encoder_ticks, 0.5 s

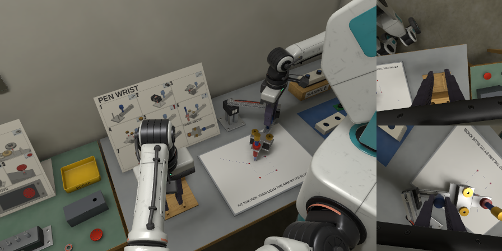R joints 111 44 -107 114 -78 82 -127, 412 -181 115, 1 0 -100, -22 98 0, 27. L joints 126 69 -104 115 110 -103 27, 372 328 219, 0 1 -100, 33 94 1, 28. Torso joints 307. Base. Camera 32 523 888, 54 -44 -71, -69 -72 -8
3310,2554,831,3340,1166,2984,607,27,3487,2834,864,3352,3298,876,2355,28,307,0,0,2048

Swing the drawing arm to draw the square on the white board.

3306,2511,838,3334,1176,2976,695,0,3486,2835,864,3352,3298,876,2354,28,307,0,0,2048
